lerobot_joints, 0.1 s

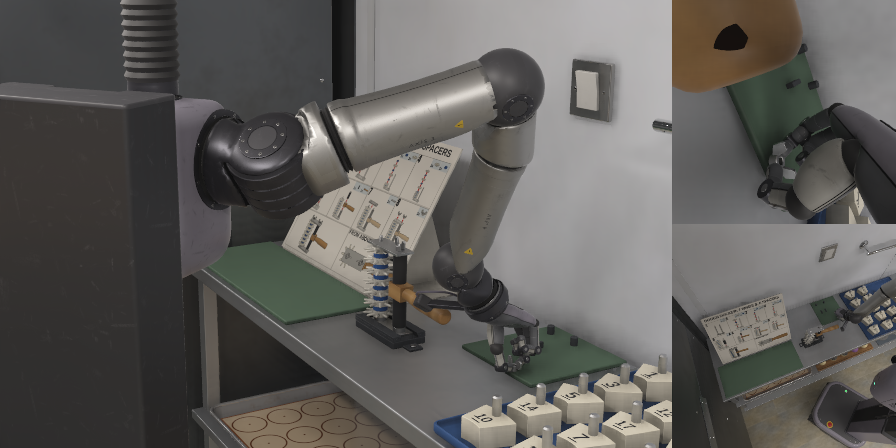R joints 131 53 -5 121 21 49 -60, 399 -363 8, -7 -23 -97, 92 -38 2, 4, tips 14 25 90, 15 46 92, 6 37 56, -9 35 50. Torso joints 780. Base. Camera -939 -747 593, 86 44 -26, 45 -89 0
{"j1.pos": 131.0, "j2.pos": 53.1, "j3.pos": -4.6, "j4.pos": 121.0, "j5.pos": 21.3, "j6.pos": 48.7, "j7.pos": -60.1, "grip.pos": 5, "thumb_x.pos": 14.4, "thumb_y.pos": 24.8, "thumb_z.pos": 90.3, "index_x.pos": 15.5, "index_y.pos": 46.5, "index_z.pos": 91.9, "middle_x.pos": 5.7, "middle_y.pos": 36.6, "middle_z.pos": 56.2, "ring_x.pos": -8.5, "ring_y.pos": 34.8, "ring_z.pos": 50.2, "t1.pos": 780.2, "forward.pos": 0.0, "left.pos": 0.0, "turn_left.pos": 0.0}

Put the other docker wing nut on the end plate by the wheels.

{"j1.pos": 137.7, "j2.pos": 48.6, "j3.pos": -5.9, "j4.pos": 125.5, "j5.pos": 27.4, "j6.pos": 49.1, "j7.pos": -61.5, "grip.pos": 2, "thumb_x.pos": 14.1, "thumb_y.pos": 25.2, "thumb_z.pos": 89.5, "index_x.pos": 15.7, "index_y.pos": 43.8, "index_z.pos": 90.5, "middle_x.pos": 5.6, "middle_y.pos": 36.5, "middle_z.pos": 56.6, "ring_x.pos": -8.5, "ring_y.pos": 34.9, "ring_z.pos": 50.0, "t1.pos": 780.2, "forward.pos": 0.1, "left.pos": 0.1, "turn_left.pos": 0.0}
